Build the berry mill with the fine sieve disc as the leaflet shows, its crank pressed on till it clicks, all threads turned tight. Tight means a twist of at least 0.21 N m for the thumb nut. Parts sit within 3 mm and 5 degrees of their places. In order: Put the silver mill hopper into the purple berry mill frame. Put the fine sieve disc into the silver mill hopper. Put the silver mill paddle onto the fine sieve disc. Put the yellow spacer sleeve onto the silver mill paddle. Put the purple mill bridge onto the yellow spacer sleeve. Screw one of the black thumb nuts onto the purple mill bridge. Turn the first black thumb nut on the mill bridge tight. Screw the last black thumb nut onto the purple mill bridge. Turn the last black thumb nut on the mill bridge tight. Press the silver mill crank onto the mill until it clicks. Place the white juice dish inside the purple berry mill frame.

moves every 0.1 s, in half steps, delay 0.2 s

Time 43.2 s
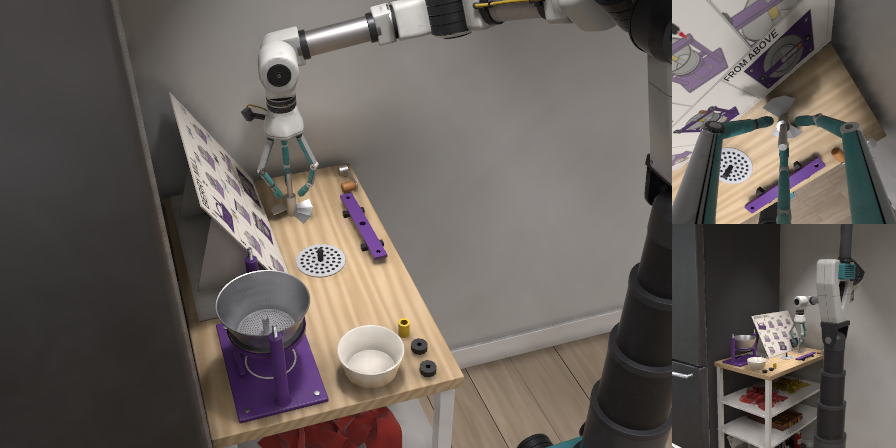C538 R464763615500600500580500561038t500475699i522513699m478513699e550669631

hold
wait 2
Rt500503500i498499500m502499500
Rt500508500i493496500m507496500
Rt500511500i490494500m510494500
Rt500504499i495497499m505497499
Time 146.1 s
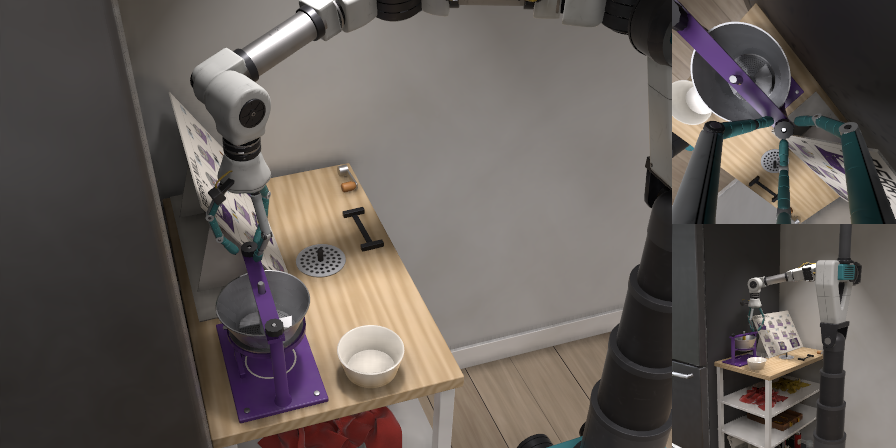C538 R452729529495600502420495560037t500475699i521513700m479512700e520636587

R500496500501350492500
R502498499500356490500
R503498500499398493500
R504498499499446496500
R503496498500482500500
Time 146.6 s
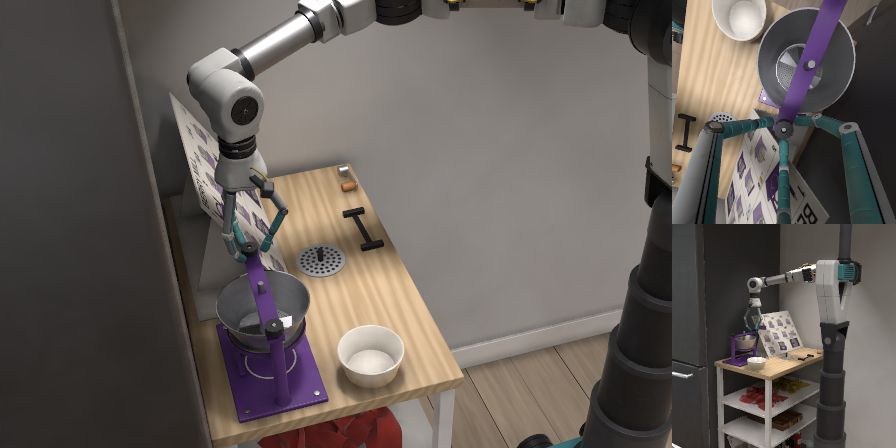C538 R452729529500600500405500469037t500475699i521513700m479512700e519638586

R503496498
hold
hold
Rt500505500i495497500m505497500
hold
R504496499500502500500t500505500i495497500m505497500
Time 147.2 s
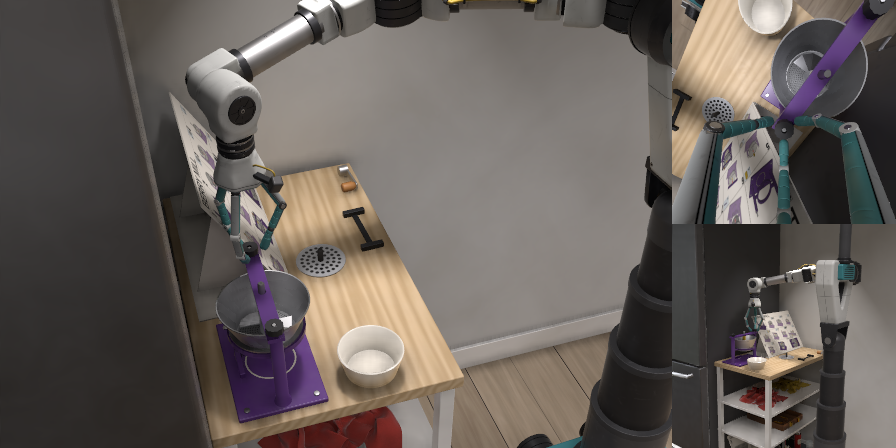C538 R452728529500600500406500465034t500476699i520512700m480511700e519638586

R504496499500510500500i496498499m504498499
R504496499500546500500t500507497i490494496m510495496
R504498499500588500500t500512495i483490493m517490493
R503498498500620500500t500514495i480489492m519488492
R503496498500634500500m517488493e499494493
